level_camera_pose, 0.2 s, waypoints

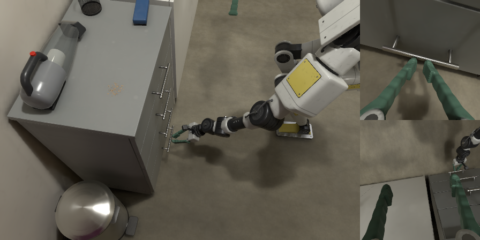R 212 696 936, 2 100 -1, -18 0 -98, 124. L -41 1351 637, -74 67 5, 6 0 100, 14. Camera 1521, -1 87 49, 100 1 0
R553674484502600499482500402124 L490838409426567505506500600014

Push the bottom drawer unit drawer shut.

L491838409426567504506500600015
